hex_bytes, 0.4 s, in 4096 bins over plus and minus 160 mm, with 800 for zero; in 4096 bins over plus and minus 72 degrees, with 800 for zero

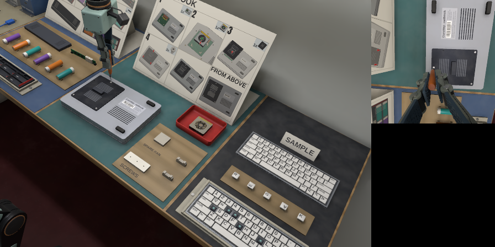R -183 622 826, 5 100 -1, -30 1 -95, 11. Base. Camera 739, 7 73 68, 100 -9 0

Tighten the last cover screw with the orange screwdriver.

80981780C84D7E9250F4E800800800
